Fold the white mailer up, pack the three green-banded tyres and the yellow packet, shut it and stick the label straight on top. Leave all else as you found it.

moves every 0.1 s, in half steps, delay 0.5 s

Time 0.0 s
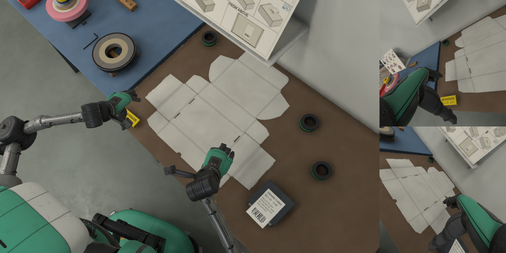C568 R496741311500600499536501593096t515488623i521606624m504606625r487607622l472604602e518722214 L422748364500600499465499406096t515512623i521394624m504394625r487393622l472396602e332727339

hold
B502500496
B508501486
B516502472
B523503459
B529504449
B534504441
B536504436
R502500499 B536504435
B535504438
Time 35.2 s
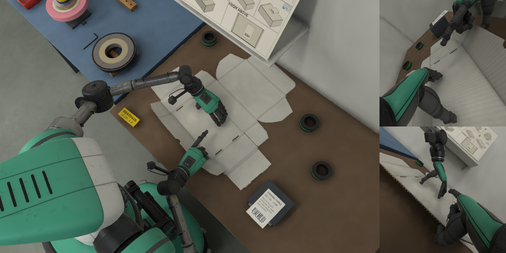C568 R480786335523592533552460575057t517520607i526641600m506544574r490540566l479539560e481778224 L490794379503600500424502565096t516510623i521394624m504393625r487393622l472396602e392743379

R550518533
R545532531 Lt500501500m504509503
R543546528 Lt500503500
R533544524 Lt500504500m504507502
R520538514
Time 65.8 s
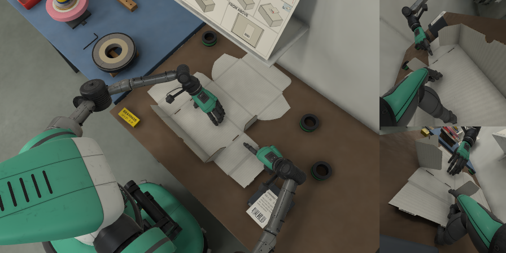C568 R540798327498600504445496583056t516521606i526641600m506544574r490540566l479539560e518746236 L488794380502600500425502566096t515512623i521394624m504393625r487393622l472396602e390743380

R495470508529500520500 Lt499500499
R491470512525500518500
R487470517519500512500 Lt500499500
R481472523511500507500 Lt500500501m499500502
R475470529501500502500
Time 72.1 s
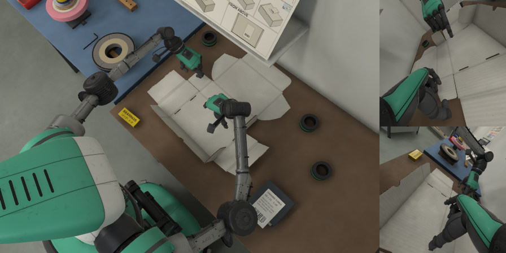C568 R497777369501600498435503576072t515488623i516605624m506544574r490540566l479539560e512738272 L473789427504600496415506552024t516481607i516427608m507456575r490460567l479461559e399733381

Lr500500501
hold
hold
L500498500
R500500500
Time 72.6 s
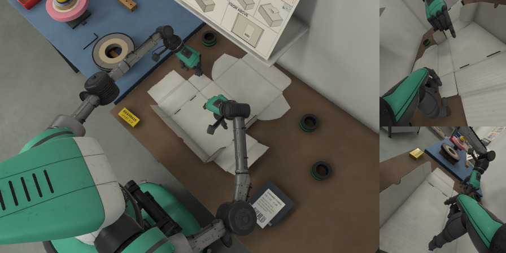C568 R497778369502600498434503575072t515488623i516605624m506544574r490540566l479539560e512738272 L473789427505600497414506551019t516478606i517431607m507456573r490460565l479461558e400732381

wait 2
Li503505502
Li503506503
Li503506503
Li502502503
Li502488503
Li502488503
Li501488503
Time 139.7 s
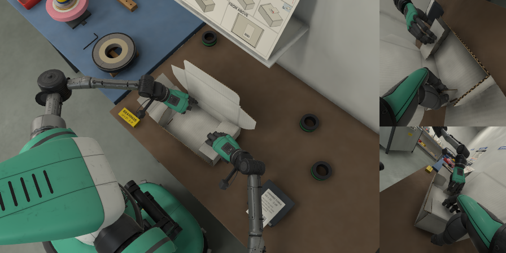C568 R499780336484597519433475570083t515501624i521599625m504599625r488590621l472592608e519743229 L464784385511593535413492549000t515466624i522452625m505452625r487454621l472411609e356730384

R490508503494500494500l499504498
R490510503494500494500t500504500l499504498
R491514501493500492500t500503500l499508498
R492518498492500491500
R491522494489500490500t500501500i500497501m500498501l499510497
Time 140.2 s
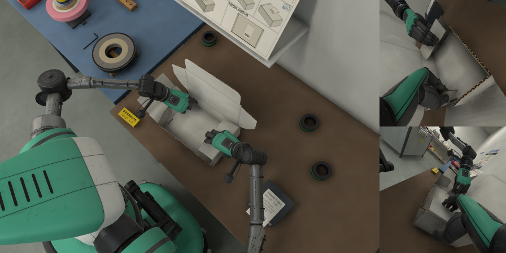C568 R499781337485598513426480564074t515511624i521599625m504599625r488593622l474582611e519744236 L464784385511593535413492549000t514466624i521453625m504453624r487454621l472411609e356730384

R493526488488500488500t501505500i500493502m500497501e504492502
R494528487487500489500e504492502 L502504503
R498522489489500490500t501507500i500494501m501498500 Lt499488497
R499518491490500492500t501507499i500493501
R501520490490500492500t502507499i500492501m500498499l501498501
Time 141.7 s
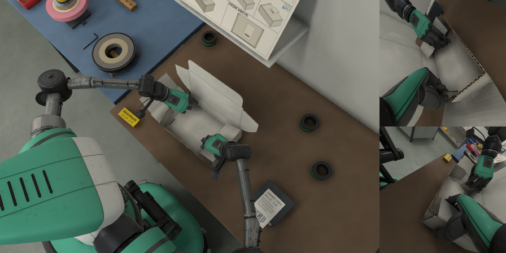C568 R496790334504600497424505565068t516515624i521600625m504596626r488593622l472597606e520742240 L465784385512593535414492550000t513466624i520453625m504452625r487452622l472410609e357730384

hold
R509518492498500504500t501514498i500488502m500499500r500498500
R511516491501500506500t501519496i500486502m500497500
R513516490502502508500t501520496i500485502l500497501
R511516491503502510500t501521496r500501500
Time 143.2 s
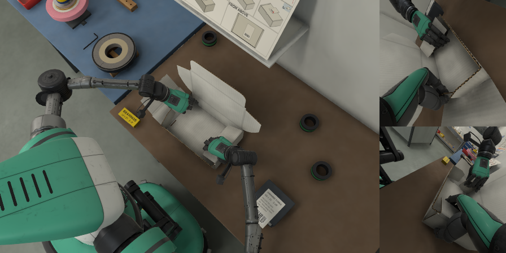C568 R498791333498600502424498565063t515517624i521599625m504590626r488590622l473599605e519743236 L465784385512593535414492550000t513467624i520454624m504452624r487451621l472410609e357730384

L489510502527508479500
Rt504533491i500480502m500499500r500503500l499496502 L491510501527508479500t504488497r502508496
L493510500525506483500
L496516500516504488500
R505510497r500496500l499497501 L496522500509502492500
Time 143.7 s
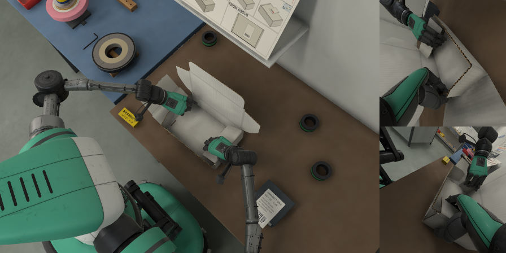C568 R498791333498600501424498565061t515517624i521598625m504588626r488590622l472599605e519743236 L464785385519588544415492553000t514466624i521452625m504451625r487450622l472410609e354730383

L496528500506498494500
L497532502505498497500
Rt505533491i499480502r500503500l499496502 L497524502
hold
Lt506488496m501504498r501505497
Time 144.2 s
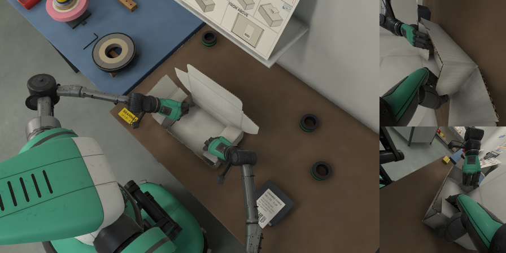C568 R498791333499600501424498565060t514517624i521598625m504587626r488592622l472599605e519743236 L463786385535573559418494557000t514465624i521452625m504451625r487450622l472410609e346731381

Rr500498500l499497501
Rr500496500 Lt506489497i500501500r501503498
L497508502t505492498m500503499r501502499
Rr500503500l499496502 L497504502t505493498i500501500r501501499
L504498507497498502500t504495499m500503499r501501500
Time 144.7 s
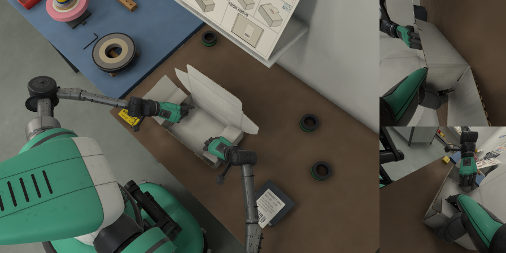C568 R498791333499600501424498565060t514517624i521598625m504587626r488592622l472599605e519743236 L462789384537570561418493557000t513466624i521452625m504451625r487451621l472410609e345733380

L512494516494498501500i500501500r500501500
Rt506533491r500496500l499497501 L518492522494500501500t502495499m500502499
L519492519495500503500t503495499i500499500l500499500
L513496513497500502500
Rt504533491r500504500l500497502 Lt503495499
Lt502495499
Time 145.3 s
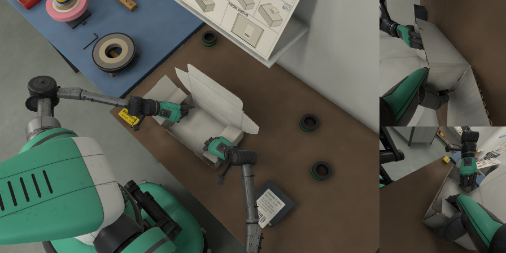C568 R498791333499600501424498565060t515517624i521597625m504587626r488592622l472599605e519743236 L463789385536571561418494557000t514466624i521452625m504451625r488450621l472410609e346732380

Lm500501500
Rt503533491r500496500l500501500 Lt502492498r501504498
Lt503487496i500498501m500502499
L502504503t504481494i500501500m501504498r501504498l501500500
Rr500504500l500498501 L502512503
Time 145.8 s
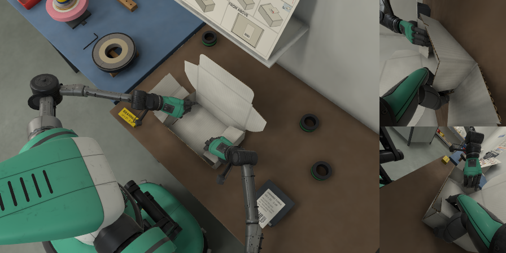C568 R498791333499600501425498566060t516517624i520598624m504587626r488590622l472597606e519743236 L465787388536573558418494557001t515468625i521454624m504451625r487449622l472410609e348732381

L500522504i500503499m501505498
L501530506m500505498
Rr500496500 L502532508
L502526508
hold
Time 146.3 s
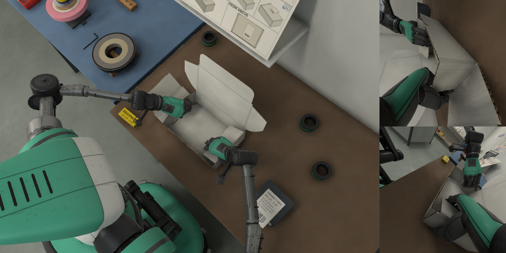C568 R498791333499600501425498566060t516517624i520598624m504587626r488588622l472599605e519743236 L466787387536573558418494557000t515466624i521453625m504451625r488449621l472410609e348732381

Rr500504500
hold
L500514507t504487496i500501499m500504498r500503499
Rt503532491r500497500 L498504508498504501500t501496499m500501500r500501500
L496496509495508503500t500501500i500499500m500499500r500499500
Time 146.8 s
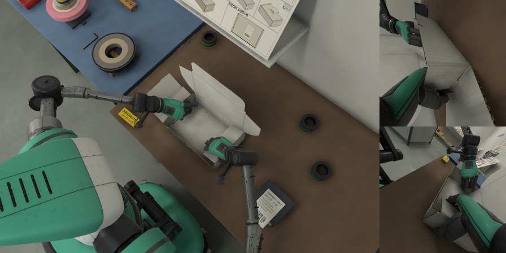C568 R498791332499600501425498566060t515517624i520598624m504587626r488588622l472598606e519743236 L466791387537572559418494558000t514466624i521454624m504451625r488450621l472410609e349733381

L494488506487506510500t500501500i500498501l500499499
Ri501480502r500503500l500499500 L491482496478502518500t501501500i500496502m500498500r500498500l500498499
L491480489472500524500t501501500m500497500r500497500l500497499
L493480488471502525500t501504500i500492501m500492500r500496499l500494498
R500512500503498505500t502532491r500497500l499498501 L493482488472502524500t501509500i500482501m500485501r499483502l500490496
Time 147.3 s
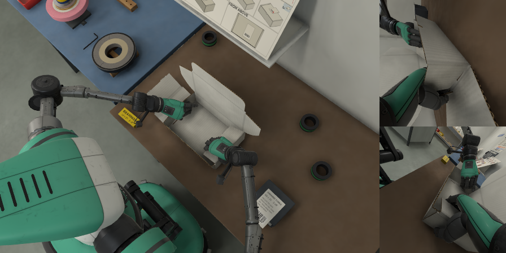C568 R498791332498600501425498566060t516517624i520598624m504587626r488590622l472598606e519743236 L465790387538573557421494560001t513468625i521455624m504451625r488449621l472410609e348732381

L491482489472502524500t501511500i500478501m500488500r499487501l500489495e525488510
L490484487471500525500t501507499i500483499m500488500r500492500
Rr500502499 L490486487471500525500t501502499m500493500r501496499l500497499
L490488487472500524500t501498500r500495500l501501501
L488490488472500524500t500497500l501503501
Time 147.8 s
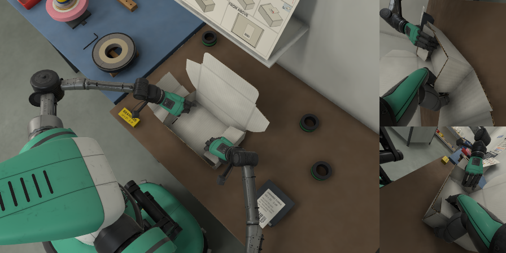C568 R498791332498600502425497566059t516517624i521596625m504587626r488592622l473598606e519743235 L462786385525589539423494563009t514472625i521450625m504445625r488445621l472407608e351728383

L487494487471500525500r500498500l501503502
L486496485471500525500l500502501
L484496486472500524500l500501501
L484498486474500523500l500503501
L490500492483500515500l500504502
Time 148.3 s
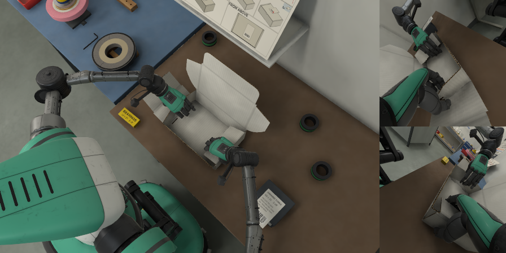C568 R499791332498600503425497566059t516517624i521596625m504587626r488591621l472597606e519743235 L459783380504599514424494565034t515479624i521430625m504430625r488430622l472399604e357727385

Ll500503501
Ll500501501
Ll500502501
Ll500503501
Rt500532491l500499500 Ll500503501
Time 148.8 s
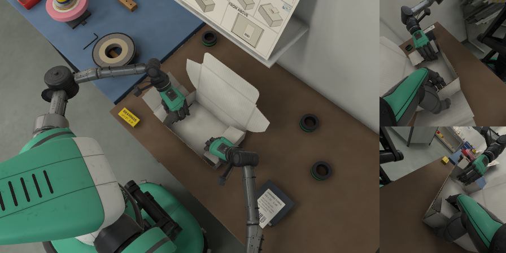C568 R499791332498600503425497566059t516517624i521596625m504587626r488591621l472597606e519743235 L454781375484598488425496566032t515477624i521430625m504430625r488429622l473406607e364728386

L502500499
L502498499l500504500
Ll500506500
Ll499503500
Ll500504500
Ll500504500
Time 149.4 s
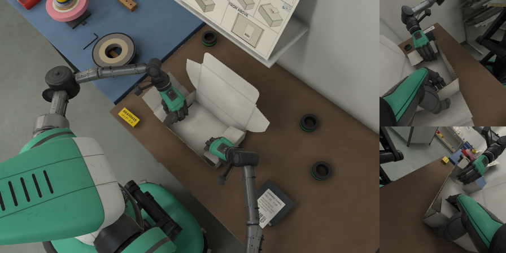C568 R499791332498600503425497566059t516517624i521596625m504587626r488591621l473598606e519743235 L453781375483598487425496566032t515477624i521430625m504430625r488429622l472411609e364728386

L501500502497500502500t500497500i500505500m500505500r500505500
L502502499491500508500l500504500
L503502498487500513500t500496500i500506500m500505500r500505500l500504500
L503502498487500513500t500497500i500506500m500505500r500505500l500504500
L504500500487498513500t500497500i500506500m500505500r500505500l500504500e522498501
L503500498487498513500t500497500i500506500m500505500r500505500l500504500
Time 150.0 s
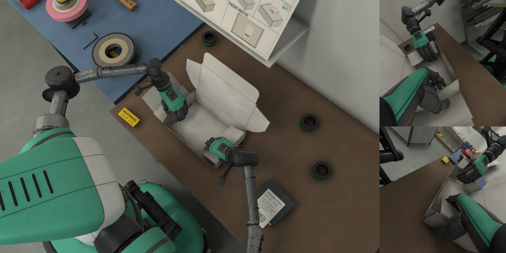C568 R499791332498600503425497566059t516517624i521596625m504587626r488591621l473598606e519743235 L454781374483598487425496566032t515477624i521430625m504430625r488430622l472420609e364728386

L502500499487500513500t500497500i500506500m500505500r500505500l500504500
L502502499486500511500t500496500i500506500m500505500r500505500l500505500
L504500500486500511500t500496500i500506500m500505500r500505500l500505500
L504500500487500513500t500496500i500506500m500505500r500505500l500505500
L503502498487500513500t500496500m500505500r500505500l500506500
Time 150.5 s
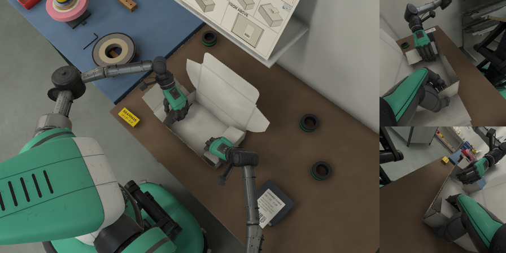C568 R499791332498600503425497566059t516517624i521596625m504587626r488591621l473598606e519743235 L454781374473593475425496566017t515472624i521439626m504439625r488438622l472426609e370729387

L502502499487500513500t500496500m500504500r500504500l501506500
L505506501488500512500l501506500
L509512504492500507500t501495498i500505498m500501499r500505500l500510500
L509518506t501489496i499509497m500502498l500513500
L506524506498500501500t501484494i499510496m500503498
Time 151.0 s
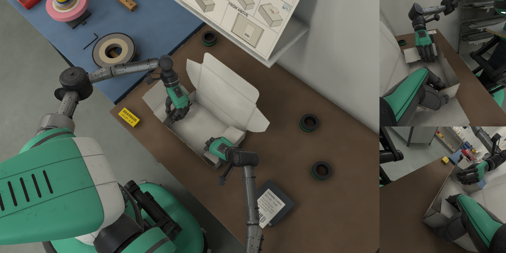C568 R499791332498600503425496566059t516517624i521596625m504587626r488591621l473598606e519743235 L454781373463586464426497567004t515467624i521448626m504446626r488446622l472433610e376731386

R499510498 L504526502r501504498
L503528501t500483494m500503499
L502532499l500501499
L502536499t498483494r500503499
L500532500501498502500t497483494m500501499r500502499
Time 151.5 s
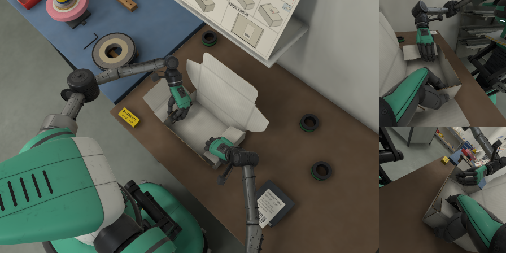C568 R498791333498600502425497566060t516517624i521596624m504587626r488591621l472597606e519743235 L455783373458580457426497567000t516465624i521451625m504450624r487451623l472448610e382733385

Lt499483494i499508497m501502499
hold
hold
Rt500532492i502481503l501500500 L498510504t499491497i500504498m500501499r500502499
L497502507499500503500t499500500i501500500m499500500r500501500
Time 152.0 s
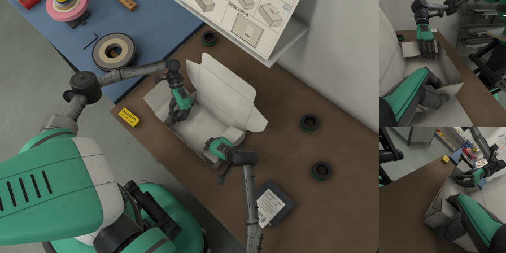C568 R498791332499600501425498566060t515517624i520596624m504587626r488591621l472597606e519743236 L455788373458580457426497567000t518465624i521452625m504451624r487451622l473451609e384735384

L499490510503500498500t500501500i500499500m500499500r500499500l500499500e491486505
Rt500531492i501478502l500502499 L500476512508500493500t499501500i500497501m500498500r500497500l500498500
L503460512517500485500t499501499i500497500m500497500r500496500l500497500
L506454513524502478500t500501499i500493501m499496500r500496500l500496500
L507452512526502477500t499507500i500484500m499488501r500489500l499489500
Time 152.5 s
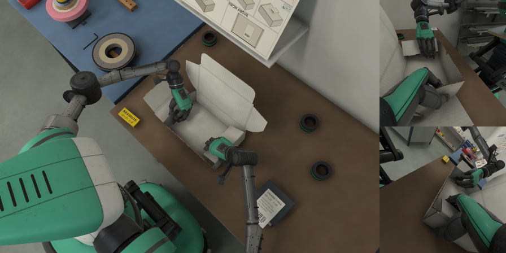C568 R498791332498600501425498566060t515518624i521598625m504587626r488591621l472598606e519743236 L455789374458581458426496567000t518466624i520452625m505451624r487451622l472451609e383736384

L509454511526500477500t497514500i501473498m500484501r501486500l500483501
Rt501530492i499482502l500501499 L513462513529500478500t497515500i500479499m500481501r501483500l500480501
L516472518529502478500t498508500i500487500r500489500l500486500
L520482521528502476500t499501500r500491500l501491499
Rt502531492l499500500 L522488524528500476500t500498500e478486502
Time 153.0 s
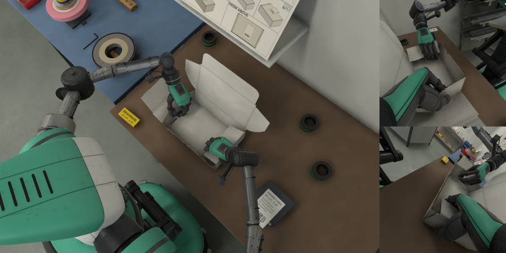C568 R498791332497600502425496566059t514518624i522596625m504587626r488591621l473600605e519743235 L456781377468591472426495567005t518469624i520450625m504447624r487447622l472447609e378730386

L523492526528500476500t500498500l501498500e479486501
L523494526528500476500
L523494526528500476500
L521494523526500477500
L514496515517500485500
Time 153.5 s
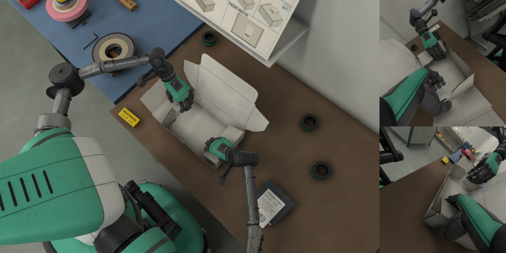C568 R498791332497600502425496566059t514518624i522596625m504587626r488591621l473600605e519743235 L461773383489599498425493566041t515483624i521426625m504426625r488427622l472425609e370725387

hold
hold
Rt503531492i499481502
Rt503527493i499483502m500501500 L503498498497500499500t500503500i500497500m500497500r500497500l500497500
Rt502521496i499487502m500503500 L517486482487500498500t500508500i500492500m500491500r500491500l500491500
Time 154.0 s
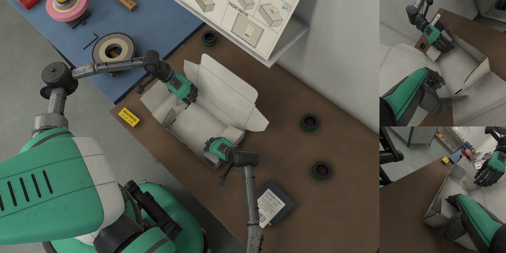C568 R498791332497600502425496566059t515518624i522596625m504587626r488591621l473599605e519743235 L467771390509597523424492564040t515481624i521426625m504426625r488425622l473423609e364723387

Rt502517497i499490502m500504500 L533476466478500495500t500513500i500487500m500486500r500487500l500489500
Rt501513498i499491502m500504500l500501499 L546478453470502493500t500516500i500484500m500483500r500484500l500488499
Rt501511499i499492502m500503500 L552488447464502491500t500518500i500483500m500483500r500483500l500489497
Rt501510499m500502500 L556496445464502491500t500517499i500483499m501483500r500482499l500488495
Rt501509500i499492502m500502500r500501500l499501500 L554506446466500490500t500513498i500488498m501487500l500488494e539526495
L554524446467500485500i500494499r500493499e532534490
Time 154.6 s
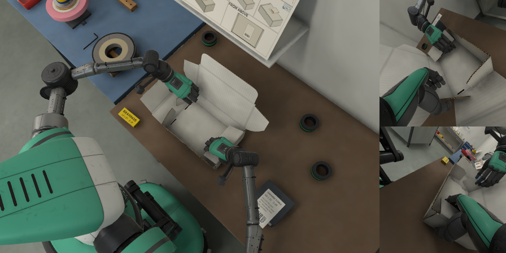C568 R498791332497600502425496566060t515518624i522597625m504588626r488591621l473599605e519743235 L468769389511597520423495564046t515484624i521422625m504423625r488422622l473420609e365724387

Rt501509500 L555544448471502480500
Rt502509499i499492502m500501500 L553562449477502477500t500501500
Rl500501500 L549570454479500477500
Rt502508499 L532546471486498485500
L513516490496498493500
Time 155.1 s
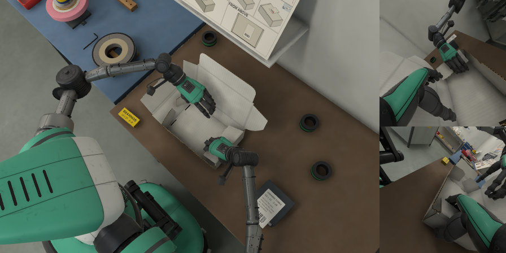C568 R498791333497600503424496565065t515516624i521599625m504593626r488592621l473599605e519743235 L483767374519598490425521562096t515509624i521396625m504396625r488396621l473401605e375729387

Rl500499500
L498500501
Rl499499501
hold
hold
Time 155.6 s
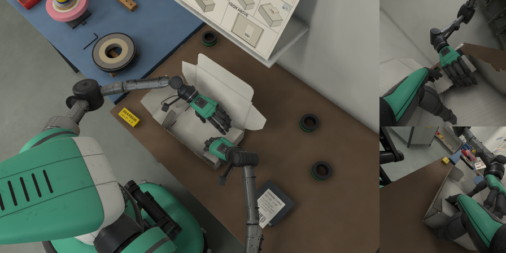C568 R498792333497600503424496565067t515516624i521601625m504594626r488592621l472600605e519743235 L496780361536588470431547556096t515512623i521394624m504393625r488393621l472395602e382744381

Ri500492501l500501499 L499500498
hold
Rl500502499
Rl500495503
hold
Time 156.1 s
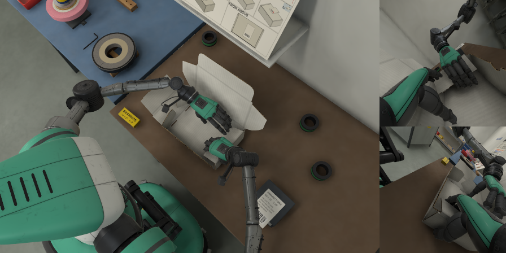C568 R498792332497600503424496565067t515515624i521600625m504594626r488592621l472598605e519743235 L496780362537588470431547556096t515512623i521394624m504393625r488393621l472395602e382744381

Rl500502499 L500508500
Rl500502499 L500522500499500498500
L500532500
Rl500501499 L500536500497498499500
L500528500
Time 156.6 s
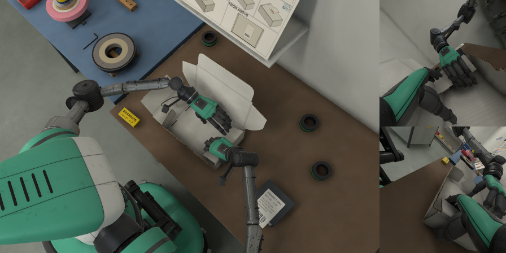C568 R498792332497600503424496565066t515515624i521599625m504594626r488592621l472598606e519743235 L496780361536588470431547556096t515512623i521394624m504393625r488393621l472395602e382744381

Rl500502499 L500514500
Rl500494503
Rl500498501
Rl500503499 Lm499501500
Rl500504498 L502514499500500500500
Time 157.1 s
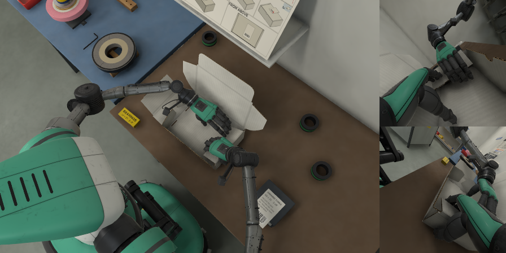C568 R498792332497600503424496565066t515515624i521599625m504594626r488592621l472600605e519743235 L496787362538588470431548554096t515512623i521394624m504393625r488393621l472395602e382747379

L503516498505500504500t500502499e508492505
Ri499494502l500503499 L504518495508500509500
R501500502 L506522494509500511500
R500498500 L506524494509502515500m499504502
R500496500i500495501l500499501 L505526492510502517500t500502500m499506503
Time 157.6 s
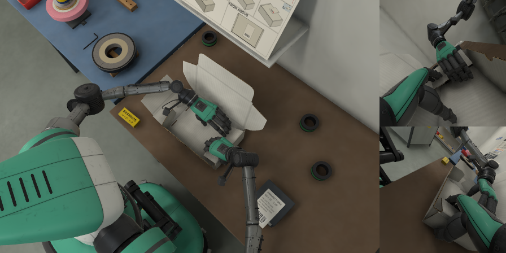C568 R498792332497600503424496565066t515515624i521599625m504594626r488592621l472601604e519743235 L496787362537588470431547555096t515511623i521394624m504393625r488393621l472395602e382747379

R499494503 L505528492513500518500t501500500m499510504
R499492503 L505530492514500519500t500499500m499514505
R499490503 L503532493515500521500t500498501m499518506
R500488504t498511499l500501499 L503534493516500523500m500521506
Ri501498500r500499500 L503532493515502521500i501501500m502521505
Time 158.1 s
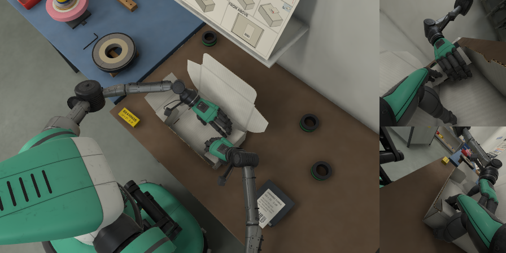C568 R498792332497600502425496566066t516515625i520598626m504594626r488592621l472603603e519743235 L496788362532592475429540557096t515513622i521394624m504385622r488393621l472395602e384744380

Rt496510499l500502499 Li501503501m503519504
R500494504t495510499 Li502509504m501499500
Rt494510498i502499500 Li502512505m500491498
Lt501501500i503514506m500490498
Li503515506m500494498
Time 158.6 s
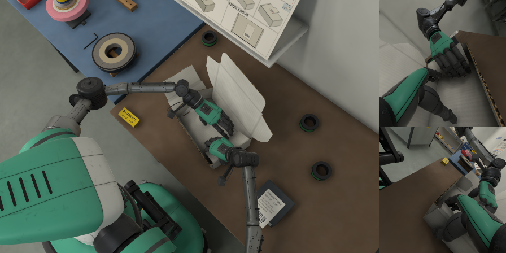C568 R498790332496600502425496566066t519514625i520595626m504594626r488592621l472602603e519743235 L497789361524596483425529559096t515512623i520389622m502395626r488393621l472395602e387741381

L500522496504498507500t501501500i503517506
L498520501501490502500i503517506
R501496506500506500500 L500518507499484498500i503518506
R505498509500518500500t495510499 L502516511498482497500i501516505
R510500508502528499500t496511499 L501514513496480493500t501499500i500502500
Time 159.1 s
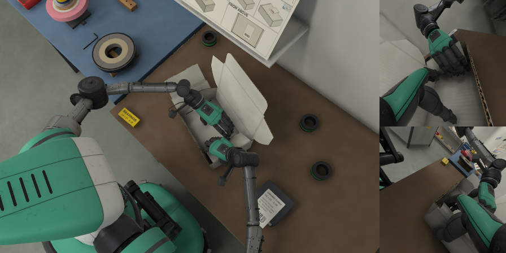C568 R498790332496600502425496566066t518513625i522595626m504594626r488591621l472604603e519743234 L497790361522596484424527560096t515512623i519387621m504395626r488393621l472395602e388740382

R509502506502532499500t499512499i500496501m500499500r500498500 L498512513491480489500t502497501i499492498
R509502506500532500500m500498500 L499512510491484489500i499490497
R510504508500532500500t500510499i499495501 Li499490497
R509504506501526502500t501509499 L499496503497494499500t503497501e492488507
Re503494493 L498456508497488507500
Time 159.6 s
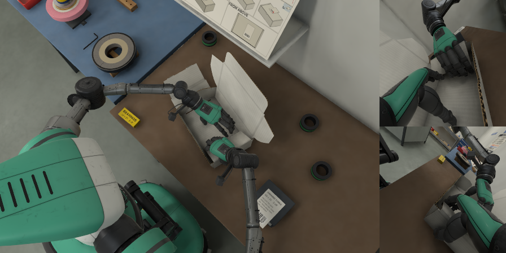C568 R499790332496600503431496572065t514515624i522596625m504594626r488591621l472604603e519743234 L498789363527595484419531549096t514515622i523405627m504394625r488393621l472395602e385741382

Rt502509499i498495500 L499416514498482508500
L495402515497480511500t500501500
Rt503508499 L487418517497476511500t499502500
R500502500t503508499i499494501m500499500r500498500 L476448526494474509500
L464474533490472506500
